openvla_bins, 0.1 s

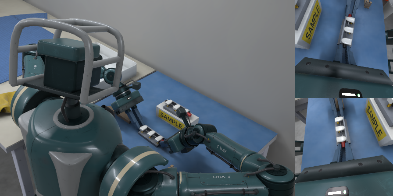R 63 156 1292, -53 22 82, 71 -40 57, 11. L -29 101 1371, 48 88 1, -72 40 -56, 11. Base. Camera 903, 2 -81 -58

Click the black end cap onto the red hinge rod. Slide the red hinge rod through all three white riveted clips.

128 128 128 128 128 128 0 128 128 128 128 128 128 1 128 128 128
